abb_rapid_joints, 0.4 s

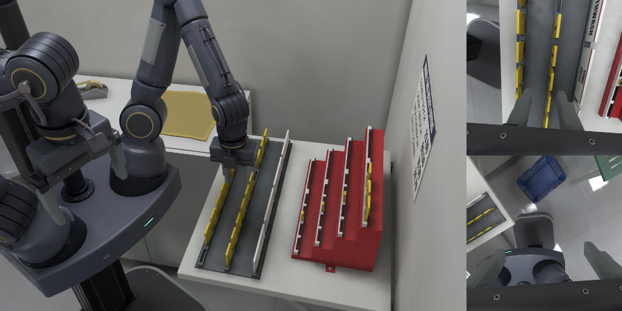R joints -19 11 16 70 -21 110 30, 377 -147 476, 0 0 -100, 0 -100 0, 110. L joints 38 8 35 130 -35 48 -43, 314 262 145, 0 1 -100, 90 43 0, 34. Torso joints 584. Base. Camera 886 -371 978, -50 56 -66, 77 63 -6
T_ROB_R: MoveAbsJ [-19.3,11.2,16.1,70.2,-20.6,110.0,30.2], vmax, fine, tool0;
T_ROB_R: g_MoveTo 110.0;
T_ROB_L: MoveAbsJ [37.6,8.1,34.6,129.9,-34.7,47.6,-43.1], vmax, fine, tool0;
T_ROB_L: g_MoveTo 33.7;
Set_torso [583.7];
Set_base [0.0,0.0,0.0];

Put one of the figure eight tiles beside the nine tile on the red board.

T_ROB_R: MoveAbsJ [-19.2,11.2,16.0,70.2,-20.6,109.9,30.1], vmax, fine, tool0;
T_ROB_L: MoveAbsJ [32.9,12.8,31.4,141.6,-48.4,37.1,-24.8], vmax, fine, tool0;
